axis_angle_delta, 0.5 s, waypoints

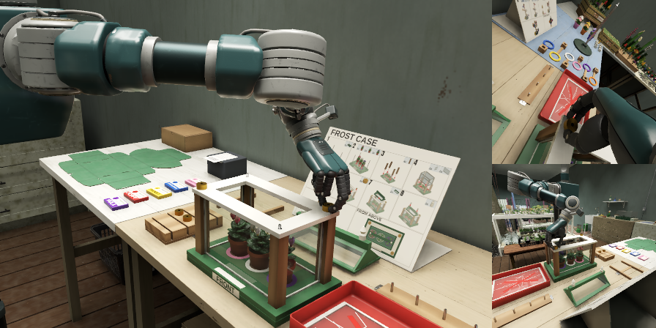R 534 -313 213, 1 0 -100, -6 -100 0, 18, tips 16 32 124, 24 64 125, 6 65 125, -10 43 56, -22 42 51. Base. Camera -139 -849 565, 61 73 -30, 77 -64 1

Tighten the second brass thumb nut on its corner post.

position: -0.1 0.0 0.0; rotation: 0.00 0.01 -1.00 65.4; gripper: 0.3; thumb: 0.0 0.9 -0.3; index: -0.1 -0.4 -0.1; middle: 0.0 -0.6 -0.2; ring: 0.0 0.1 0.0; little: 0.0 0.0 0.0
base: -0.1 0.0 0.0
